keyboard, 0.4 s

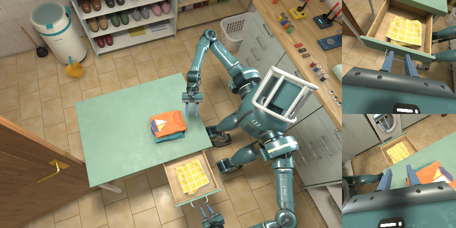R 119 1133 496, 0 66 -75, -100 -2 -1, 40. L 194 1349 9, -31 65 69, 92 2 40, 30. Base. Camera 2184, 0 92 40, 100 0 0

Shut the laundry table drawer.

L> a1 f3 s6 i1
